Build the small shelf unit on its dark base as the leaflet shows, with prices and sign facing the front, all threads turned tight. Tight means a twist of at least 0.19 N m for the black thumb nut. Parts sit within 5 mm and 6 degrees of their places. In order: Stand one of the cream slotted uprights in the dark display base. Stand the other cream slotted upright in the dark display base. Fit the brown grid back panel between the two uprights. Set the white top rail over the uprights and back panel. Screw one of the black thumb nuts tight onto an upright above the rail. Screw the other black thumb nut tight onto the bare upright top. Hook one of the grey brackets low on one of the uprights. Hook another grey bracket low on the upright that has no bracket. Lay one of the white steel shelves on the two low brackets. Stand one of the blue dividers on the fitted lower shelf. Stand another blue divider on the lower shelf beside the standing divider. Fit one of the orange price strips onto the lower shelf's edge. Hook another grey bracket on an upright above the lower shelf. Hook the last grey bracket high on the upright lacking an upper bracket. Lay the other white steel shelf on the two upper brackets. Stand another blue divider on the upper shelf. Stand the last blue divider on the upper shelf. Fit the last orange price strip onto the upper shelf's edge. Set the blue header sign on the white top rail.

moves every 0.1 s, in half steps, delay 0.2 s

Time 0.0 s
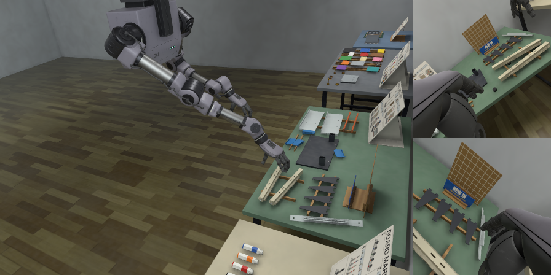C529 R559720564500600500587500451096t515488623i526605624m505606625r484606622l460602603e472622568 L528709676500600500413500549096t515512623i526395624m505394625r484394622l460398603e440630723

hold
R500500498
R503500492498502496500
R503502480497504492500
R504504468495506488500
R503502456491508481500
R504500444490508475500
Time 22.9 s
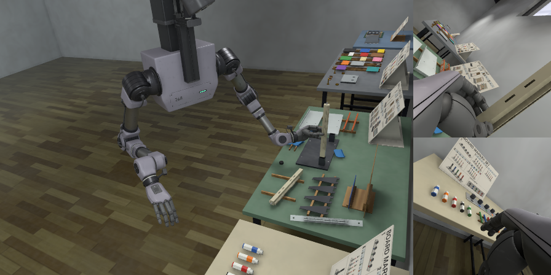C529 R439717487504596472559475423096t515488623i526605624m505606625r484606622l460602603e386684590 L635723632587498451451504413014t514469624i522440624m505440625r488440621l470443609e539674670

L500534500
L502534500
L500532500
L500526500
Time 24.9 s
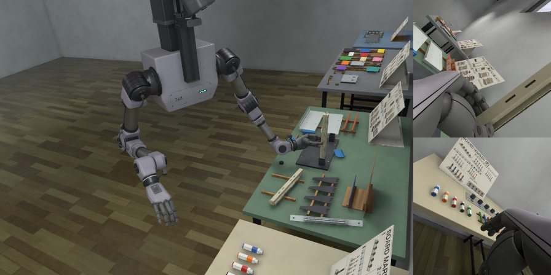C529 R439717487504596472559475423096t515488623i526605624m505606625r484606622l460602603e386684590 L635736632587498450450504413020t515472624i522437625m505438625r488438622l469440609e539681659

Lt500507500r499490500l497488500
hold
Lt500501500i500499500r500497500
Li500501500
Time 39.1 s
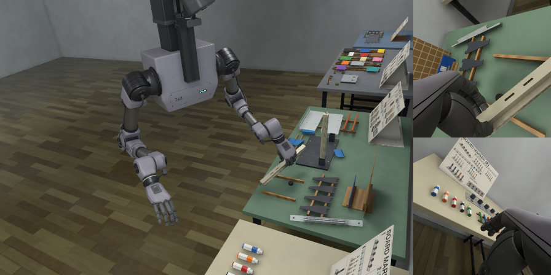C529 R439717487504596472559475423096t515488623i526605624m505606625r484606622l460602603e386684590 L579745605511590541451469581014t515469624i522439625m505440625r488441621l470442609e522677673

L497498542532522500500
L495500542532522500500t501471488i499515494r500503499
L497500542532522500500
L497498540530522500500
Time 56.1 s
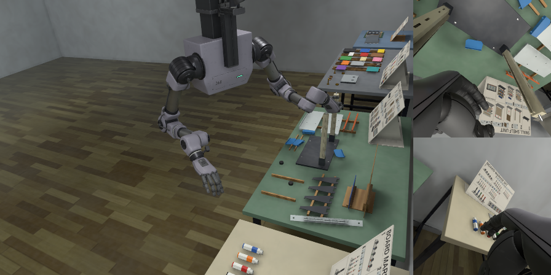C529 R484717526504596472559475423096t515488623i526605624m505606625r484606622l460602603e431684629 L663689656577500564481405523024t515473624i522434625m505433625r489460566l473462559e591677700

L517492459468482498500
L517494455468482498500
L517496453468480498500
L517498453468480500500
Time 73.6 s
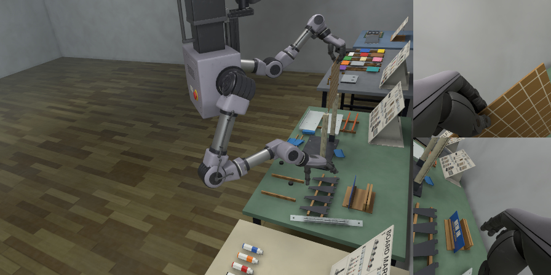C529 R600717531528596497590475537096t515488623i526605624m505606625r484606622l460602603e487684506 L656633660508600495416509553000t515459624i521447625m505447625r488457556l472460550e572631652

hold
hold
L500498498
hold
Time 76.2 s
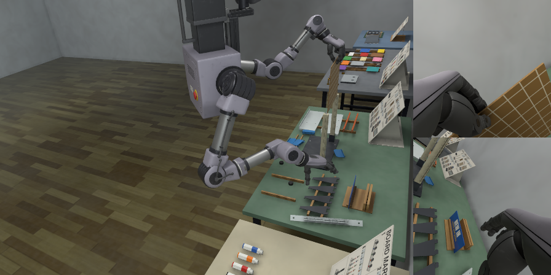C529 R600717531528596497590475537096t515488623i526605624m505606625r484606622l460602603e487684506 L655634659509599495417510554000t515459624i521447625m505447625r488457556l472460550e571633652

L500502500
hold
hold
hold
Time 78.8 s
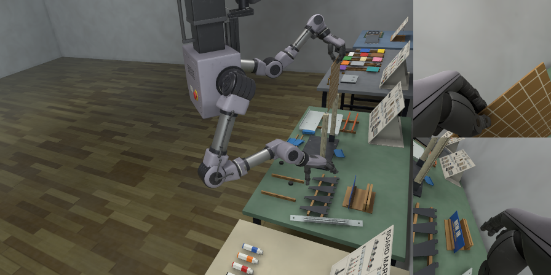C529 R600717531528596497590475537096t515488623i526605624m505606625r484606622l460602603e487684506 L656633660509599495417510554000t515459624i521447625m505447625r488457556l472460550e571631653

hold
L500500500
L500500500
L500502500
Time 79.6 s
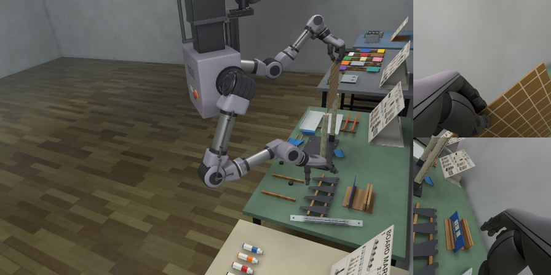C529 R600717531528596497590475537096t515488623i526605624m505606625r484606622l460602603e487684506 L656634660509599495417510554000t515459624i521447625m505447625r488457556l472460550e571632653

L500502500
Lt504473488m500512493
hold
hold
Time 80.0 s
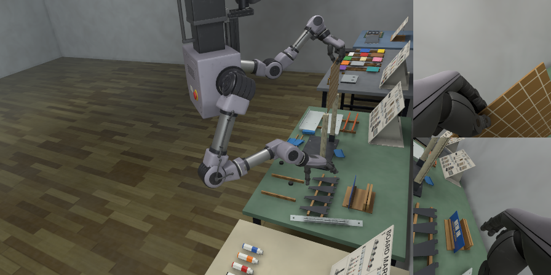C529 R600717531528596497590475537096t515488623i526605624m505606625r484606622l460602603e487684506 L656635660509599495417510554000t515459624i521447625m505447625r488457556l472460550e571632652

hold
hold
hold
hold
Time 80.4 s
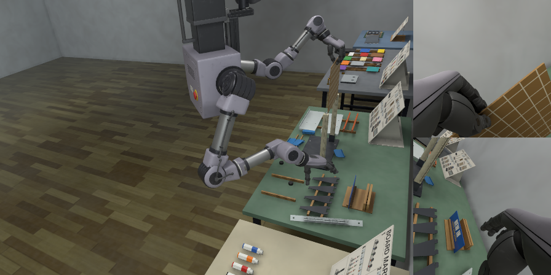C529 R600717531528596497590475537096t515488623i526605624m505606625r484606622l460602603e487684506 L656635660509599495417510554000t515459624i521447625m505447625r488457556l472460550e571633652

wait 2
L500500500
L500502500
L500504500
L500504500
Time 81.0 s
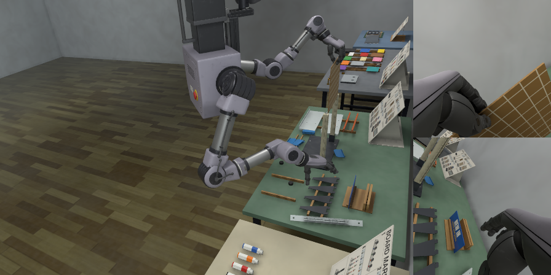C529 R600717531528596497590475537096t515488623i526605624m505606625r484606622l460602603e487684506 L656635660509599495417510554000t515459624i521447625m505447625r488457556l472460550e571633652

L500506500
L500508500
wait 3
L498502500
L498496500
L500492500
L502488500
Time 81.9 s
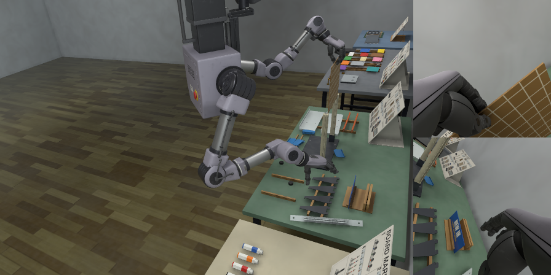C529 R600717531528596497589475537096t515488623i526605624m505606625r484606622l460602603e487684506 L656635660509599495417510554000t515459624i521447625m505448625r488457556l472460550e571633652

hold
L500496500
hold
hold
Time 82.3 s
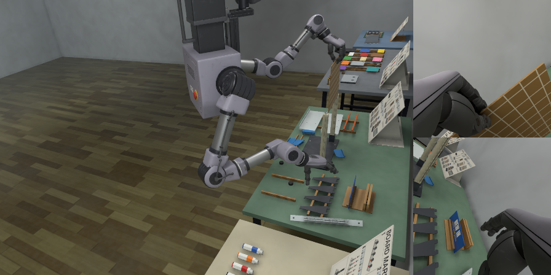C529 R600717531528596497590475537096t515488623i526605624m505606625r484606622l460602603e487684506 L656633660509599495417510554000t515459624i521447625m505448625r488457556l472460550e571631653

hold
hold
hold
L500498500500500502500
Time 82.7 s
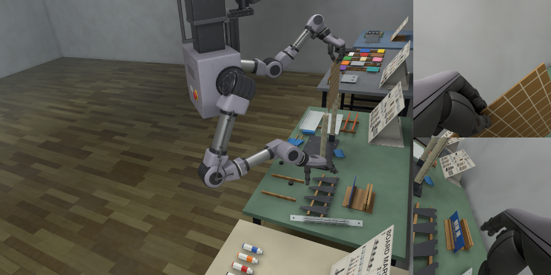C529 R600717531528596497589475537096t515488623i526605624m505606625r484606622l460602603e487684506 L656633660509599495417510554000t515459624i521447625m505448625r488457556l472460550e571631653

L500498498
hold
L500498498
hold
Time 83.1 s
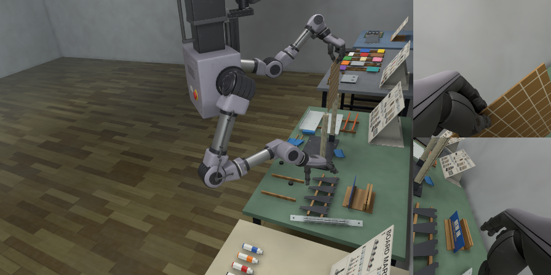C529 R600717531528596497589475537096t515488623i526605624m505606625r484606622l460602603e487684506 L656633660508600495416509554000t515459624i521447625m505448625r488457556l472460550e571631652

L500498500500498502500
L500498500
hold
hold
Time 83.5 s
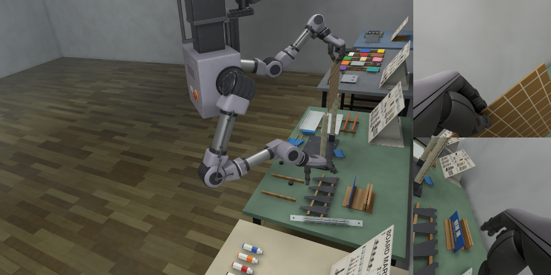C529 R600717531528596497590475537096t515488623i526605624m505606625r484606622l460602603e487684506 L656633660507600495416509554000t515459624i521447625m505448625r488457556l472460550e572631652

L500498500
hold
hold
L500498500502500500500
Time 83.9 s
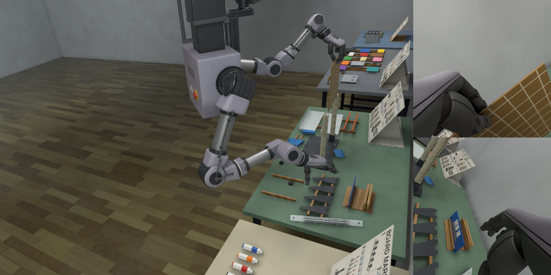C529 R600717531528596497590475537096t515488623i526605624m505606625r484606622l460602603e487684506 L656633660507600495416509553000t515459624i521447625m505448625r488457556l472460550e572631652

hold
hold
hold
L500500498
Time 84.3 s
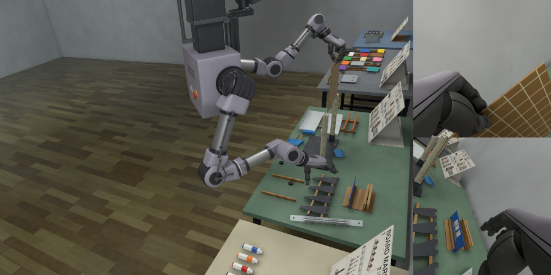C529 R600717531528596497590475537096t515488623i526605624m505606625r484606622l460602603e487684506 L656633660507600496416508553000t515459624i521447625m505448625r488457556l472460550e572630652

hold
L500500500502500500500
hold
L500498500
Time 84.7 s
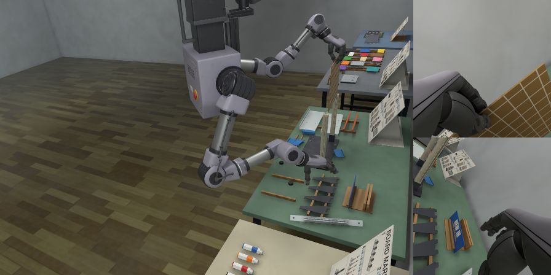C529 R600717531528596497590475537096t515488623i526605624m505606625r484606622l460602603e487684506 L656633660507600496416508553000t515459624i521447625m505448625r488457556l472460550e572631652

hold
hold
hold
hold
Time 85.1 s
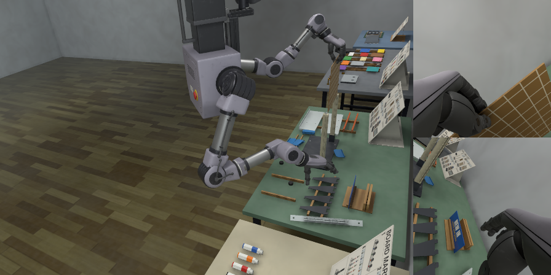C529 R600717531528596497590475537096t515488623i526605624m505606625r484606622l460602603e487684506 L656633660507600497416508554000t515459624i521447625m505448625r488457556l472460550e572631651

hold
L498500498
hold
hold
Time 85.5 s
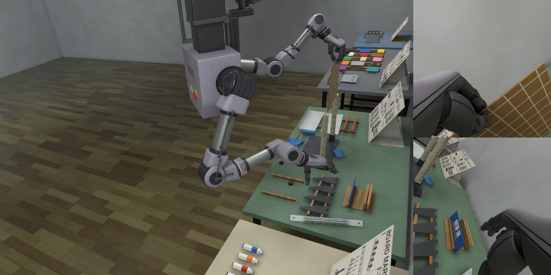C529 R600717531528596497590475537096t515488623i526605624m505606625r484606622l460602603e487684506 L656633660507600497416508554000t515459624i521447625m505448625r488457556l472460550e572631651

L498500500
hold
L500500500
hold
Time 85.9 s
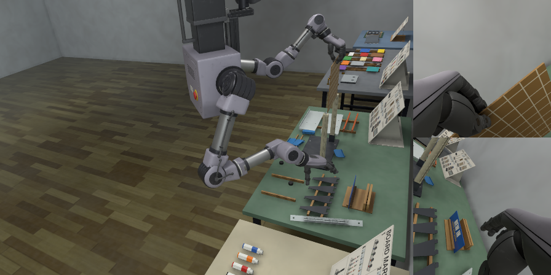C529 R600717531528596497590475537096t515488623i526605624m505606625r484606622l460602603e487684506 L656633659507600497416508554000t515459624i521447625m505448625r488457556l472460550e572631651

L500502500
L500504500
hold
L500502500
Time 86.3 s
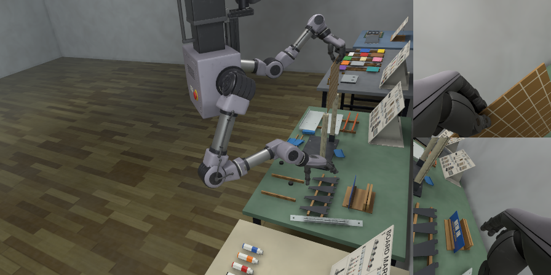C529 R600717531528596497589475537096t515488623i526605624m505606625r484606622l460602603e487684506 L656633659507600497416508554000t515459624i521447625m505448625r488457556l472460550e572631651

L500502500
L500502500
hold
hold
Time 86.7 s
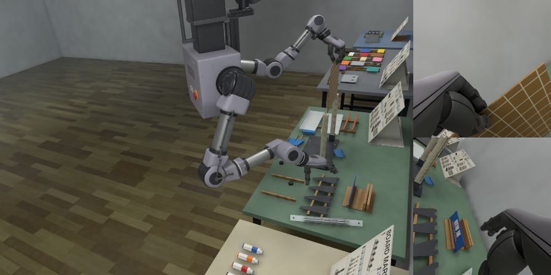C529 R600717531528596497590475537096t515488623i526605624m505606625r484606622l460602603e487684506 L655634659507600497416508554000t515459624i521447625m505448625r488457556l472460550e571632651

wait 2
L502498500
Lt504472486m500511494
L502498502
hold
L500502500
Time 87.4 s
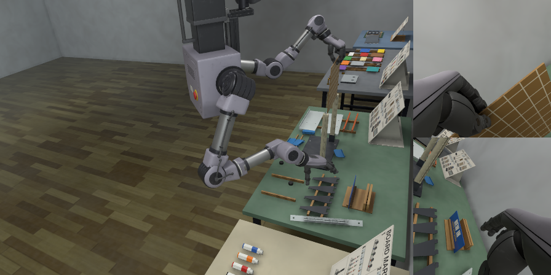C529 R600717531528596497590475537096t515488623i526605624m505606625r484606622l460602603e487684506 L656634659507600497416508554000t515459624i521447625m505447625r488457556l472460550e572632651

L500504500
L500504500
L500504500
L500504500
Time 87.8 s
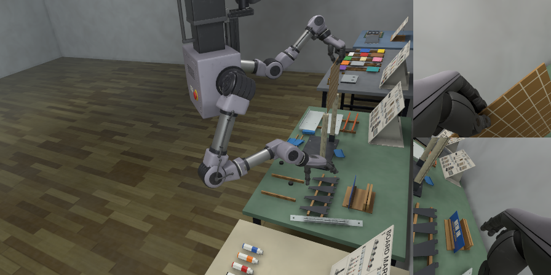C529 R600717531528596497590475537096t515488623i526605624m505606625r484606622l460602603e487684506 L656635659507600497416508554000t515459624i521447625m505447625r488457556l472460550e571632651

L500504500
hold
hold
hold
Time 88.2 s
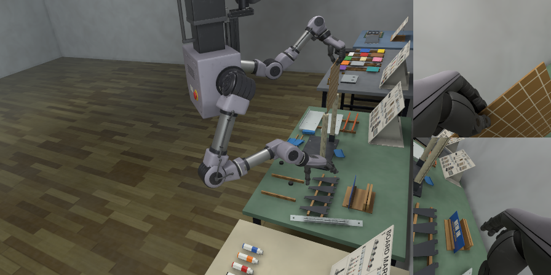C529 R600717531528596497589475537096t515488623i526605624m505606625r484606622l460602603e487684506 L656636660507600497416508554000t515459624i521447625m505447625r488457556l472460550e571632651

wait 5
L500500498
L500498498
L500496500
L502498500
L504498502
L504498502
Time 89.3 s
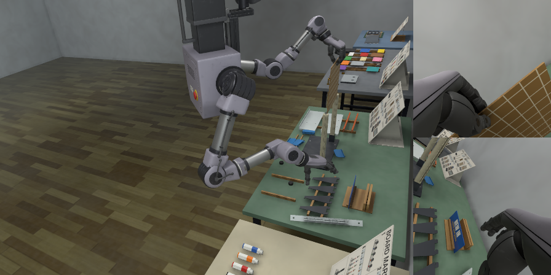C529 R600717531528596497590475537096t515488623i526605624m505606625r484606622l460602603e487684506 L656635659507600497416507554000t515459624i521447625m505447625r488457556l472460550e571632651

hold
hold
L500500500
L500502500
L500504500
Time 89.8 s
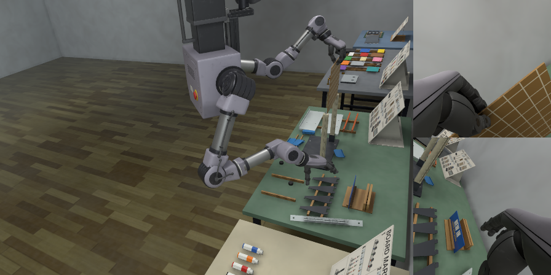C529 R600717531528596497590475537096t515488623i526605624m505606625r484606622l460602603e487684506 L656635660507600497416508554000t515459624i521447625m505447625r488457556l472460550e572631651

L500504500
hold
L500504500
hold
Lt505473487
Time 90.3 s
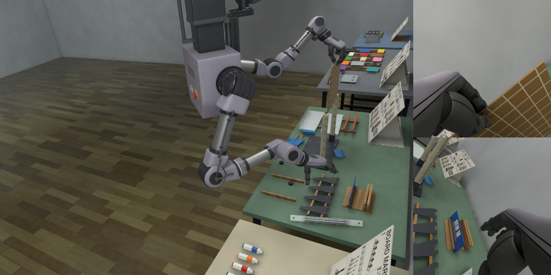C529 R600717531528596497589475537096t515488623i526605624m505606625r484606622l460602603e487684506 L657636660507600497416508554000t515459624i521447625m505447625r488457556l472460550e571632651

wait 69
Lt506473487m500512493
hold
hold
hold
hold
hold
hold
hold
hold
hold
hold
hold
hold
hold
hold
hold
hold
hold
hold
hold
hold
hold
hold
hold
hold
hold
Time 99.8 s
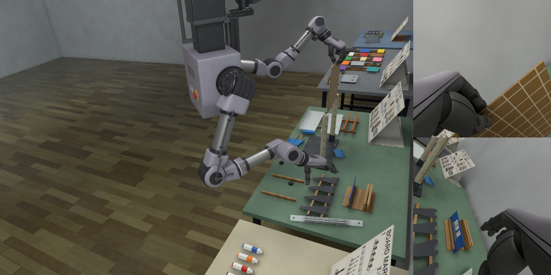C529 R600717531528596497589475537096t515488623i526605624m505606625r484606622l460602603e487684506 L657636660507600497416508554000t515459624i521447625m505447625r488457556l472460550e571632651

hold
hold
hold
hold
hold
hold
hold
hold
hold
hold
hold
Lt504473487
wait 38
L500500498
L500498498
hold
L502498500
L504498502
hold
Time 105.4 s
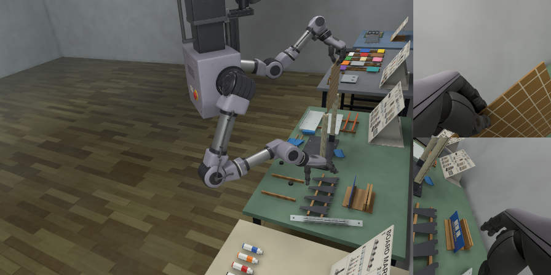C529 R600717531528596497590475537096t515488623i526605624m505606625r484606622l460602603e487684506 L657636660507600497416508554000t515459624i521447625m505447625r488457556l472460550e572632651

hold
hold
hold
L500502500
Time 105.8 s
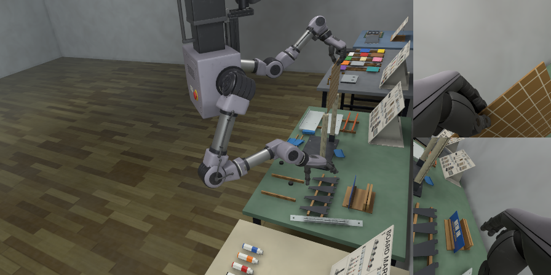C529 R600717531528596497590475537096t515488623i526605624m505606625r484606622l460602603e487684506 L657636660507600497416507554000t515459624i521447625m505447625r488457556l472460550e572631651

hold
L500504500
hold
L502504500
